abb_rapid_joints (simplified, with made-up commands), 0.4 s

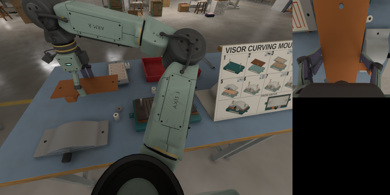R joints 36 115 -71 104 -60 101 -14, 622 171 975, 0 0 -100, -100 1 0, 104. Torso joints 556. Base. Head -10 48. Camera 234 -13 1284, 66 -12 -74, -17 -98 0
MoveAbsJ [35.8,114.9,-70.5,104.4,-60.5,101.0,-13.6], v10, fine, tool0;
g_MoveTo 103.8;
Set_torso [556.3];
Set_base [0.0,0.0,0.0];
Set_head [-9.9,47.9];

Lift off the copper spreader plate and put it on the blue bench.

MoveAbsJ [28.8,108.3,-78.6,105.8,-69.2,95.3,-9.6], v300, fine, tool0;
g_MoveTo 91.9;
Set_torso [557.1];
